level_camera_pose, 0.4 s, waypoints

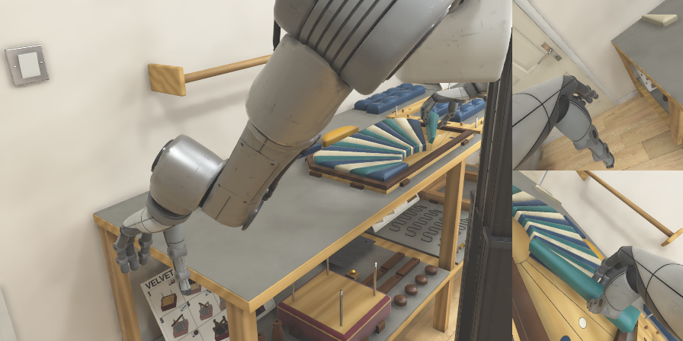R 587 517 1619, -34 93 16, -91 -37 19, 30, tips 15 26 134, 25 72 135, 6 72 135, -12 72 131. L -179 429 649, 0 100 0, 78 0 -63, 104, tips 9 10 133, 25 -112 135, 6 -113 135, -11 -113 131. Base. Camera 1403, -2 38 93, 100 7 0
R647629655466593516409463519030t500500500i500500500m500500500r500500500 L455607412500600500578500437104t500500500i500500500m500500500r500500500 B500500500

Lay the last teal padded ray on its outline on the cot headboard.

R647635655466593516409463519016t500504500i500498500m500499500r500499500
